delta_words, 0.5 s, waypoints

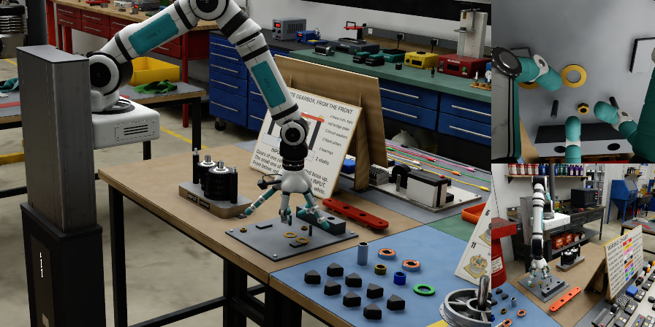R 137 766 1894, 0 100 0, 39 0 92, 47, tips 0 -32 133, 113 -37 129, 18 25 133, -19 25 132, -110 -36 131. Base. Camera 817, 0 31 95, 100 -2 0

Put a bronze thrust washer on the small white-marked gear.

R down 52 near 1 tipaway 0 open 1t500500500i500500500m500500500r500500500l497499497 B500500500
